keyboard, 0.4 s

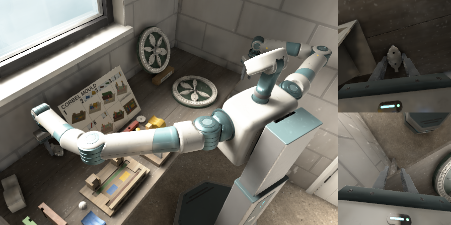R 588 1028 1386, 0 100 0, -97 0 -26, 41. L -490 1084 778, 0 100 0, -65 0 -76, 50. Base. Camera 1116, 5 71 70, 100 -7 0

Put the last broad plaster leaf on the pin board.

L> d8 r97 s2 q5 x10
